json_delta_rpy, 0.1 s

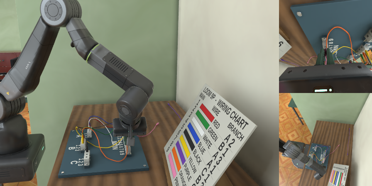R 521 -141 68, 0 57 -82, -100 1 0, 7. Base. Camera 428 -1018 479, 15 96 -25, 99 -16 -1

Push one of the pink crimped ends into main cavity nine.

{"arm": {"grip": 0.00}}
